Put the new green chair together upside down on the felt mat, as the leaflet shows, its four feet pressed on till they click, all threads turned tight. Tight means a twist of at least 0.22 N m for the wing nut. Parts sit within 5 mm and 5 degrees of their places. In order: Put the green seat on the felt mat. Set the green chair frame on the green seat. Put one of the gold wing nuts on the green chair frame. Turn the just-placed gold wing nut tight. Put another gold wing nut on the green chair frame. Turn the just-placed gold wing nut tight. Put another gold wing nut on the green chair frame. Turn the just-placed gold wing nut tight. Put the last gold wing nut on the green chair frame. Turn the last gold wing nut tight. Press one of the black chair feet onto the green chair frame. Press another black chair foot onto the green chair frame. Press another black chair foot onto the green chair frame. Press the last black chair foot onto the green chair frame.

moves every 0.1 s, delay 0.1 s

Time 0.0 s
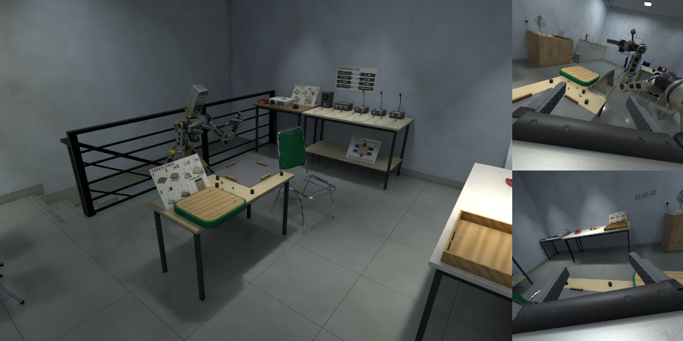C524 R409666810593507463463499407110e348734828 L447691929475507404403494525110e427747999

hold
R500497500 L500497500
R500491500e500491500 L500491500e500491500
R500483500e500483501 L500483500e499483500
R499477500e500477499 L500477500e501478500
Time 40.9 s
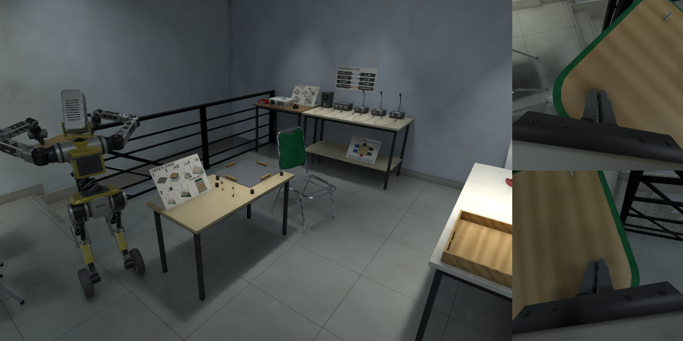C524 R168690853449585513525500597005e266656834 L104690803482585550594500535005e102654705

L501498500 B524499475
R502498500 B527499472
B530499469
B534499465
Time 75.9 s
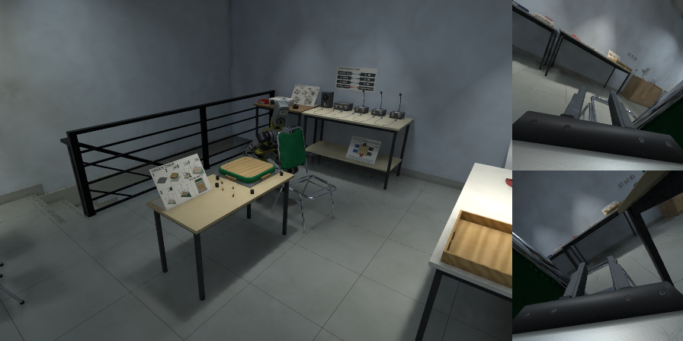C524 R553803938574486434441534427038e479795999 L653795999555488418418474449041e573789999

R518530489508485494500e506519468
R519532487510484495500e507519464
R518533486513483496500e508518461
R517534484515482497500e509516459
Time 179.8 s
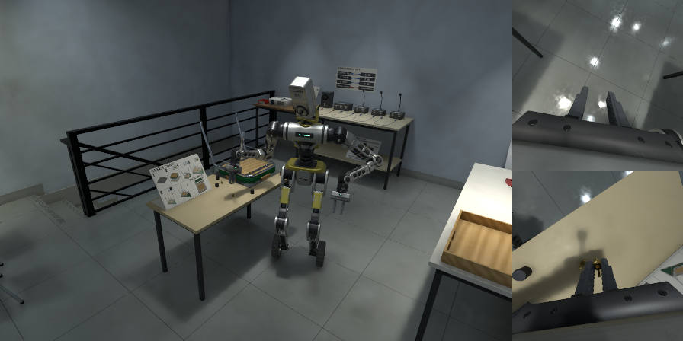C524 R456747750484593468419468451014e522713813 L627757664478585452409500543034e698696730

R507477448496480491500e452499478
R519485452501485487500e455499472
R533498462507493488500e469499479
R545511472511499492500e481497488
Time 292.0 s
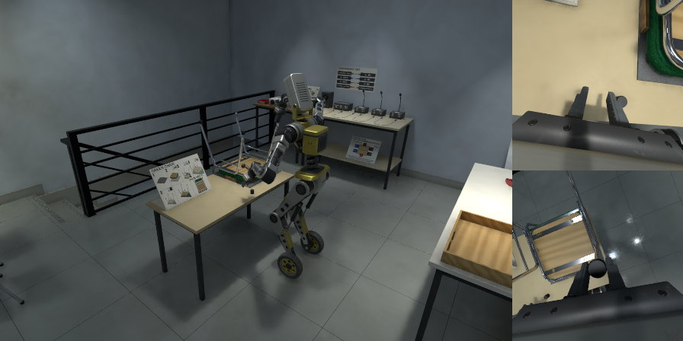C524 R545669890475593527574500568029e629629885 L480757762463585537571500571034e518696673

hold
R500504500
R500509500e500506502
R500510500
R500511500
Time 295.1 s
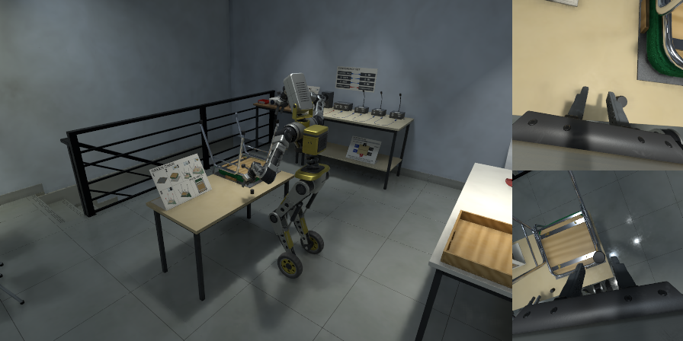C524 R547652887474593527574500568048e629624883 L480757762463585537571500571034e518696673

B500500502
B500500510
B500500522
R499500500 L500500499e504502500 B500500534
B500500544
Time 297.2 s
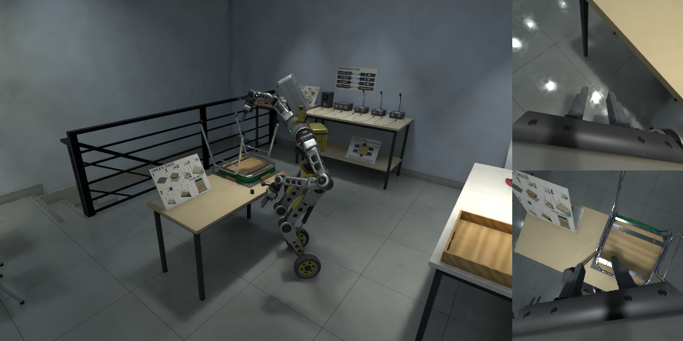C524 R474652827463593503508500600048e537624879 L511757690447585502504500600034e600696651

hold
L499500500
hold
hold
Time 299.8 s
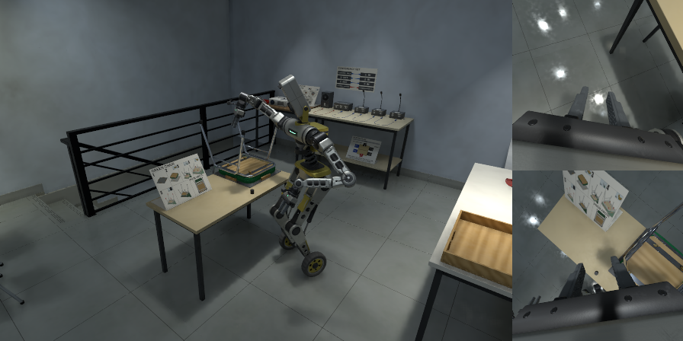C524 R460652783464593490473500596048e503624857 L542757668450585484469500595034e636697661

B500500552
B500500539
B500500522
R500500501
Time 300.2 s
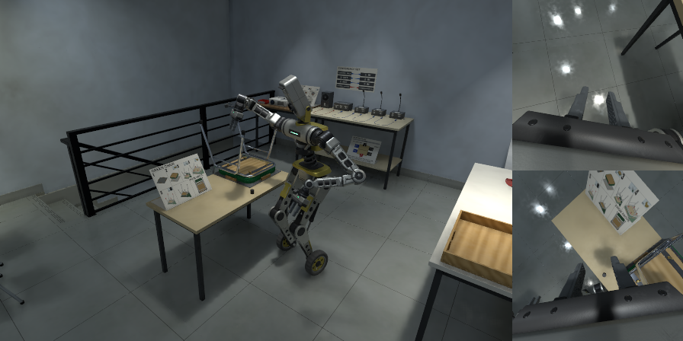C524 R458652764466593485459500591048e489624841 L556757662453585477456500590034e652696670

R500500502 L499500501e498497495
hold
hold
hold
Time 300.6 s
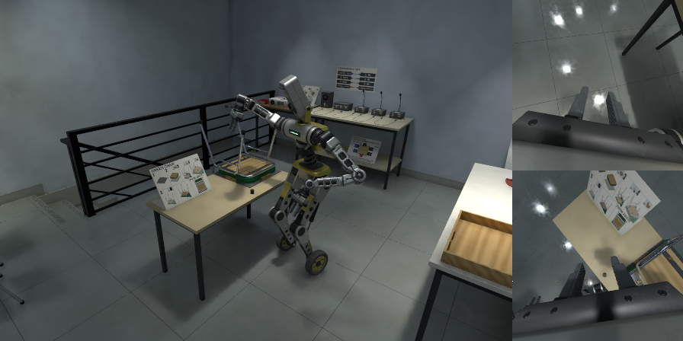C524 R458652765466593484459500591048e488624841 L556757662453585477455500589034e653696670

R495505509499498499500
R489510519498496497500
R483516531495493496500
R479520539491489496500
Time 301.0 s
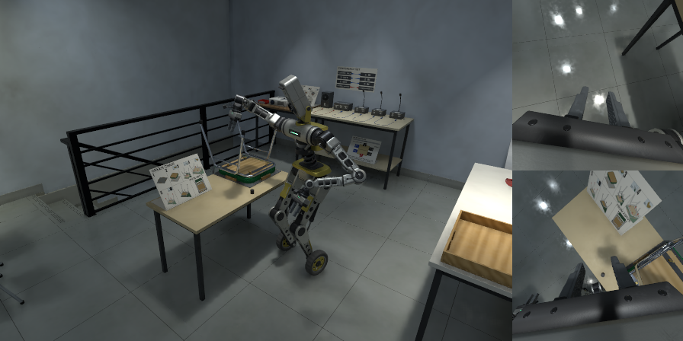C524 R455655770469593481455504589048e489628845 L556757662453585477455500589034e653696670

R478517540487485499500
R478511535484483503500
R478501529481483508500
R478493526479483512500
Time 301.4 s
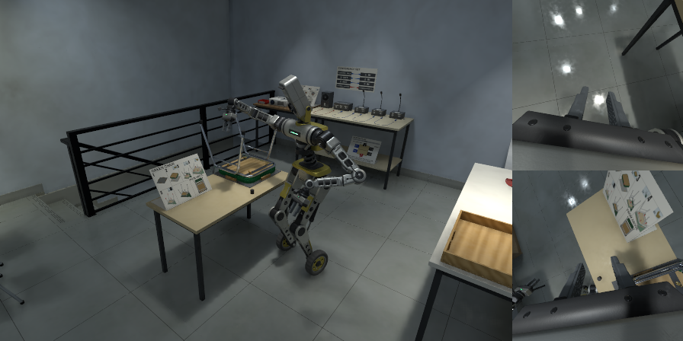C524 R445662787477586455436521574048e497646859 L556757662453585477455500589034e653696670

R477487525478485516500
R477486526478488520500
R477489529480491523500e521525510
R479497532483494524500
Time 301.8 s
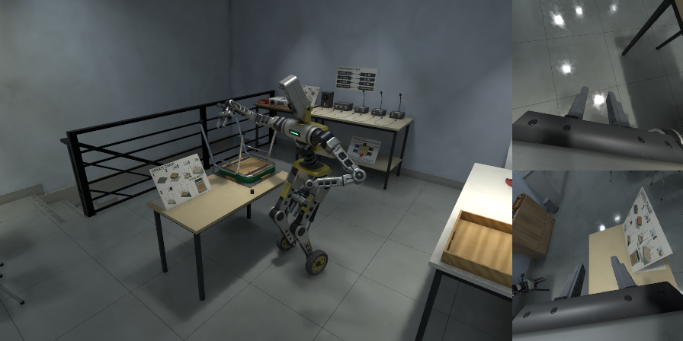C524 R435656798470558424416523550048e506659866 L556757662453585477455500589034e653696670

R483513536486497522500
R488528537489500520500
R496542532493502515500
R503550526497503511500
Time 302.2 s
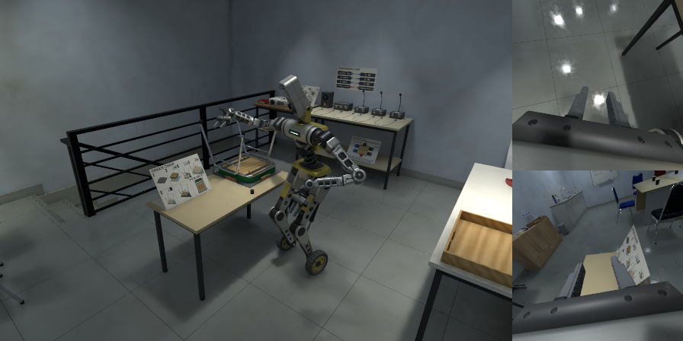C524 R428664814459530414411504544048e516673868 L556757662453585477455500589034e653696670

R510554521500503507500
R515555518502502504500e529526496
R520555514503502502500
R525555512503502500500
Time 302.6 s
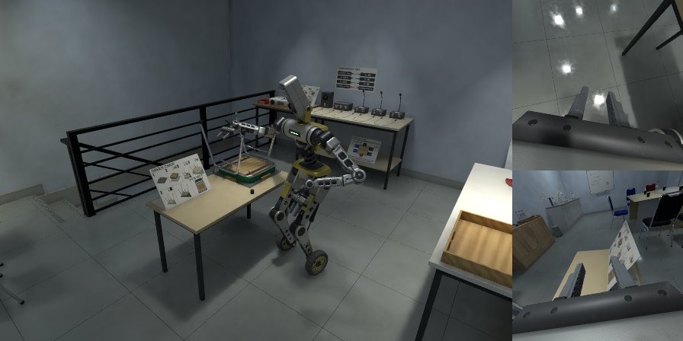C524 R433688823453526416412496548048e528687867 L556757662453585477455500589034e653696670

R529553510504501499500
R532551507504501499500
R536550505504501498500
R539547504504500497500
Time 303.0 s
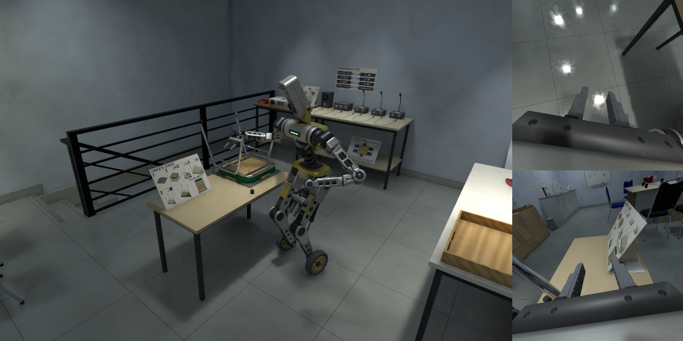C524 R447712827451530418414494550048e543697863 L556757662453585476455500589034e653696670

R542544503504500497500
R545542501504500497500
R548539499503500497500
R549536497503499497500
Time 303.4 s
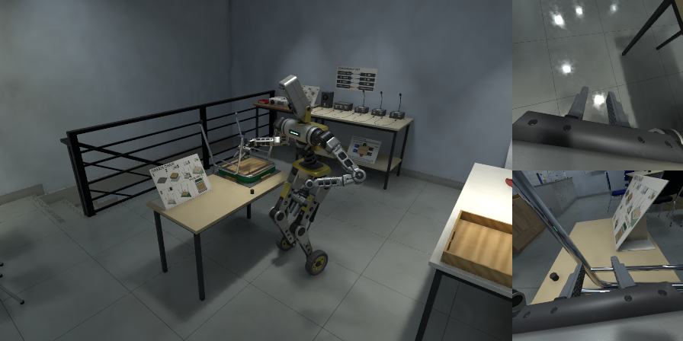C524 R469734828452538421414495550048e565701856 L556757662453585476455500589034e653696670

R551532495503499496500
R553529493503499496500
R555525492502499497500
R557521490502500497500e540494471
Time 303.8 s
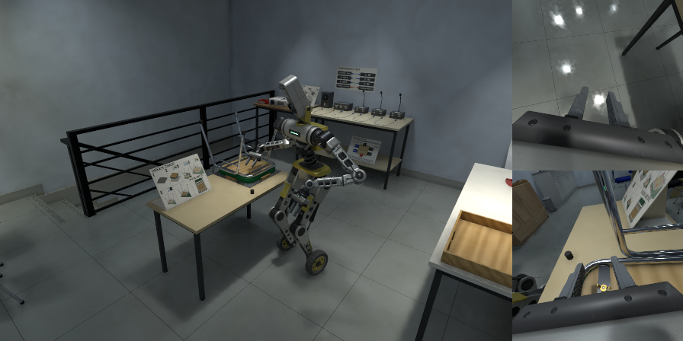C524 R489745826454543422413497549048e578700851 L556757662453585476455500589034e653696670

R557516487502500496500e540499459
R557513485502500497500e538495458
R556509482502500497500e536485463
R553504481502500497500
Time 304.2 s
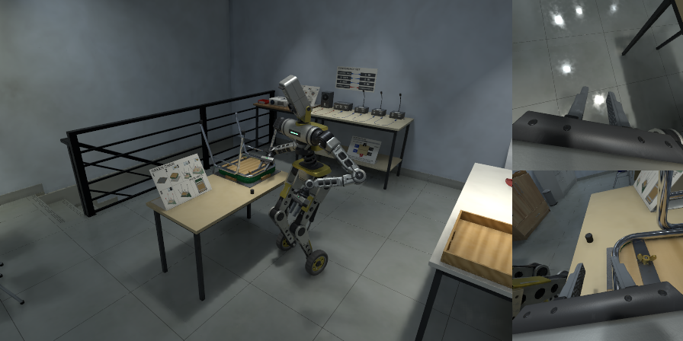C524 R518753819456548424413499550048e600695831 L556757662453585476455500589034e653696670

R542500483
R529499488500500499500
R517499492500500499500
R510499495e506491497
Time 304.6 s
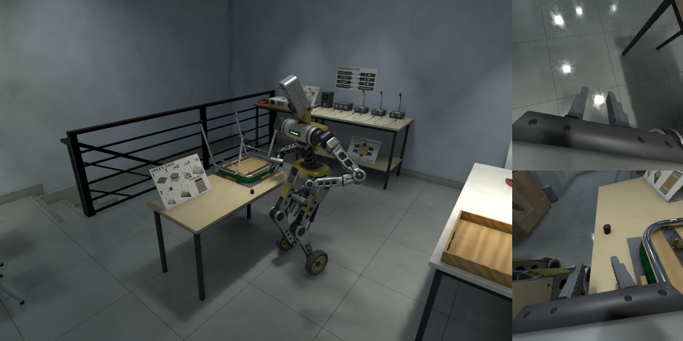C524 R532753813456550425414500550048e608689823 L556757662453585476455500589034e653696670

R505500498500500500500e503493502
R501500500
hold
hold
R490500498499499497500
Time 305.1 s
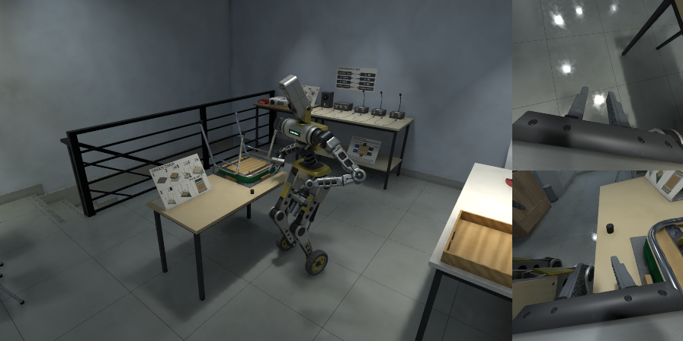C524 R533752812456550425414500550048e610686822 L556757662453585476455500589034e653696670

R478501495497498494500
R465501491496497491500
R455501488496496489500e468530526
R450501484498496488500e461536520
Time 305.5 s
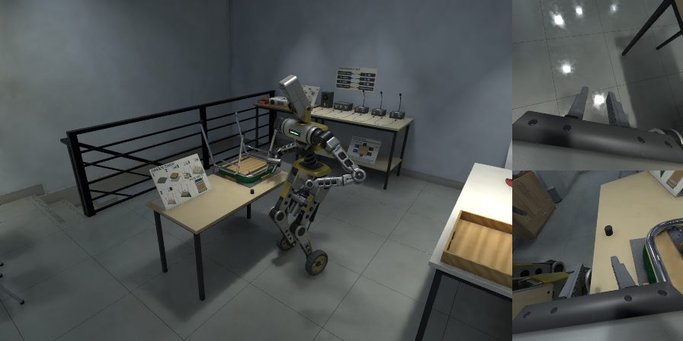C524 R524753810463550422413509548048e604691830 L556757662453585477455500589034e653696670

R449501481500497488500e457532521
R452501477504498489500e455525520
R455501473507499491500e456522515
R462501468511501495500e464519507
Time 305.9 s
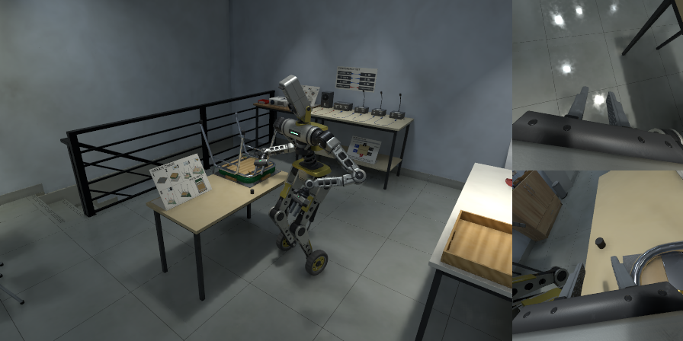C524 R502753802477556421413525543048e585705839 L556757662453585476455500589034e653696670

R472503466515502498500e474516497
R485506466515504504500e491512486
R496510468512504509500
R506516472504503513500
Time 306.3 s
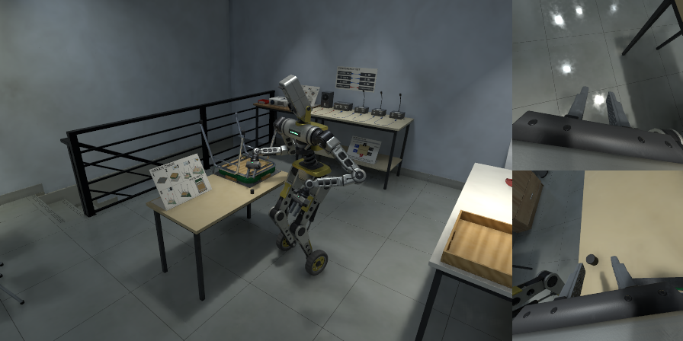C524 R490755787476571434415518549048e573712838 L556757662453585476455500589034e653696670

R512520476497502516500
R513520485492500515500
R509517493489499511500
R505514499489499507500
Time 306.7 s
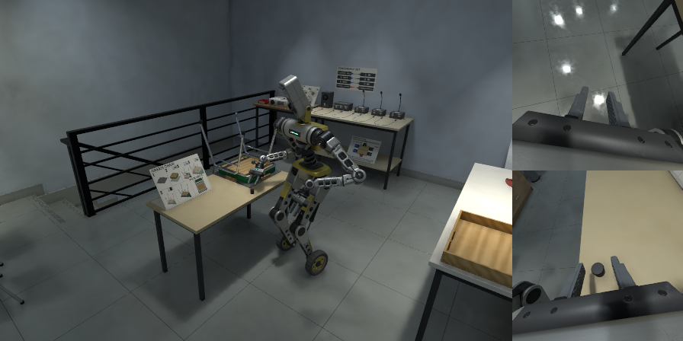C524 R494762776460563433414500552048e583711830 L556757662453585477455500589034e653696670

R504511500491499505500
R502506501495499503500
hold
R500500500
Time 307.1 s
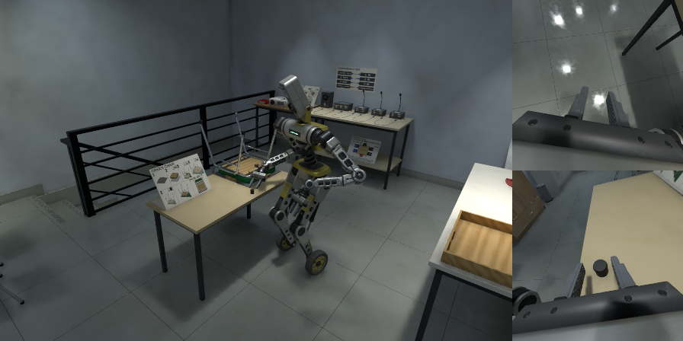C524 R495767776456550425414500551048e584710831 L556757662453585477455500589034e653696670

hold
hold
hold
R498507497
R496514494
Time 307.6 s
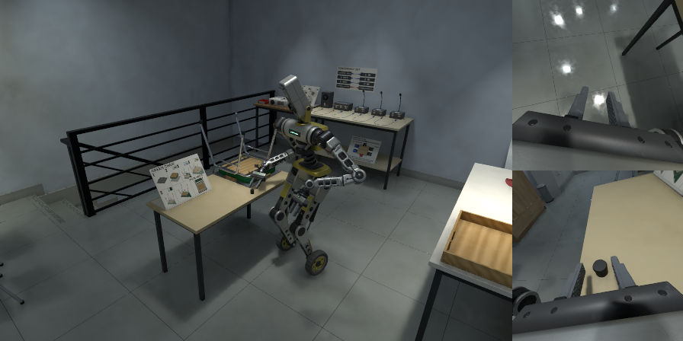C524 R495768776456550425414500550048e583710831 L556757662453585476455500589034e653696670

R495515493
R496513494
R497512494
R497510495
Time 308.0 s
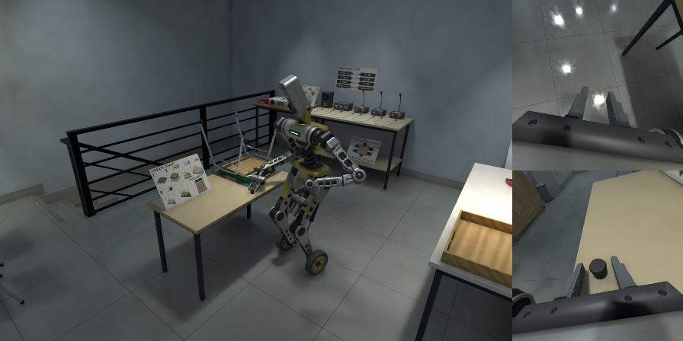C524 R493774773456550425414500550048e580713829 L556757662453585476455500589034e653696670

R498506497
hold
hold
R500500500500500500460
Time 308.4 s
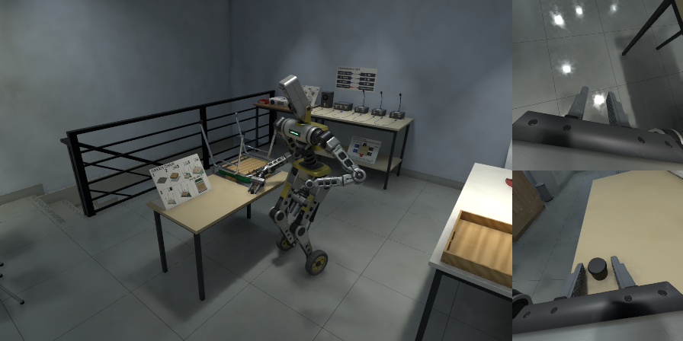C524 R493776771456550425414500550048e579715828 L556757662453585476455500589034e653696670

R500500500500500500460
R500500500500500500463
hold
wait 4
R500488500
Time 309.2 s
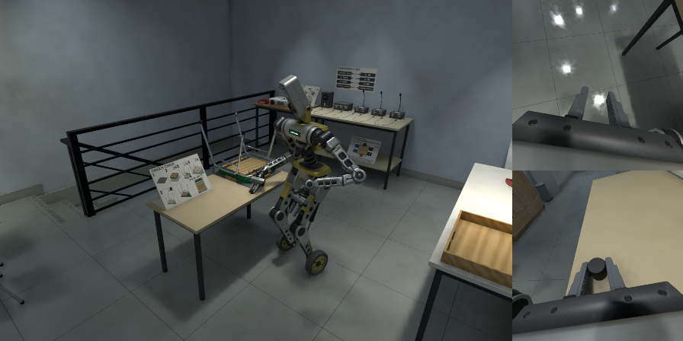C524 R493776771456550425414500550029e579715828 L556757662453585476455500589034e653696670

R500475500
R500467501
R500463500
R500462500e509492506
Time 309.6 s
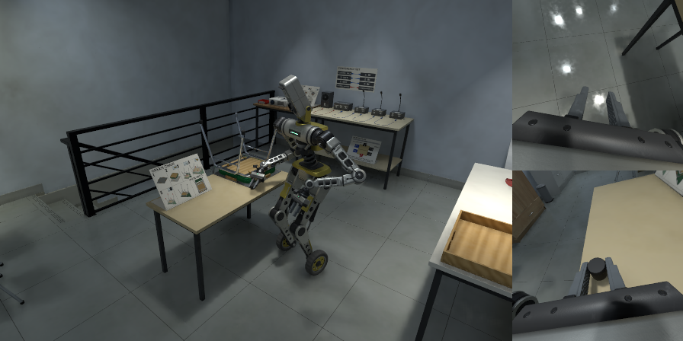C524 R493765772456551426414500550029e581712831 L556757662453585476455500589034e653696670

R500463500e508493503
R500470500
R499478500
R500488499
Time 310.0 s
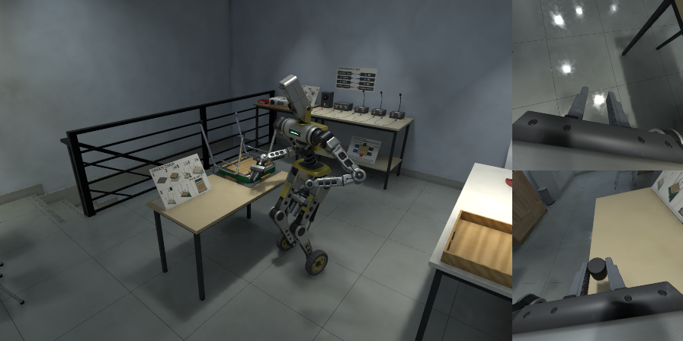C524 R493750772456550425414500550029e584709833 L556757662453585476455500589034e653696670

hold
R500500500
hold
B500500499
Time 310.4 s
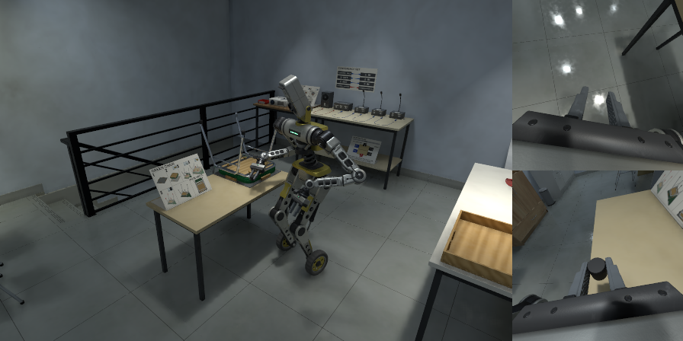C524 R493748772456550425414500550029e585708834 L556757662453585476455500589034e653696670

B500500492
B500500479
Le501506507 B500500464
L499500500 B500500452
